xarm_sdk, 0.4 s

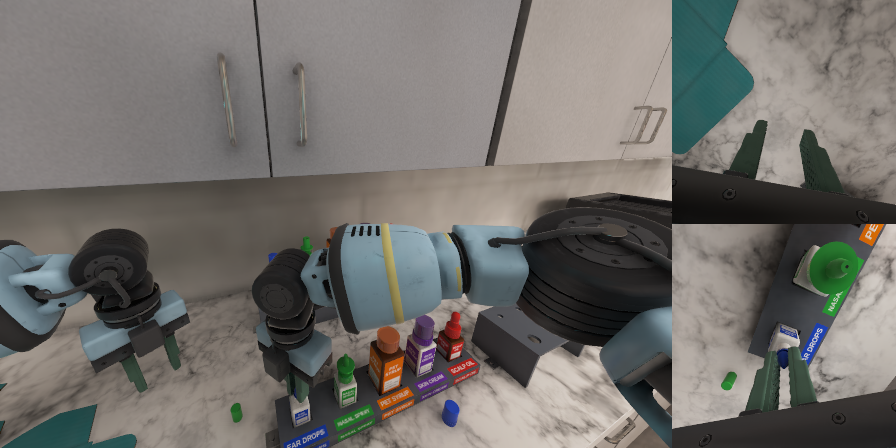R 452 63 91, 0 -1 -100, -55 -84 0, 11. L 461 293 120, 1 0 -100, 78 -62 1, 35. Base. Camera 196 -1 474, 94 0 -34, 0 -100 0
right.set_servo_cartesian([452.0, 62.8, 91.2, 179.8, -0.4, -33.1])
right.set_gripper_position(84)
left.set_servo_cartesian([460.6, 292.8, 119.7, 179.6, -0.3, 51.4])
left.set_gripper_position(274)
base.move(0.0, 0.0, 0.0)

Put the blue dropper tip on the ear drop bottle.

right.set_servo_cartesian([451.2, 62.9, 74.1, 179.3, -0.1, -33.0])
right.set_gripper_position(0)
left.set_servo_cartesian([461.9, 293.2, 119.2, 179.6, -0.2, 51.4])
base.move(0.0, -0.2, 0.0)
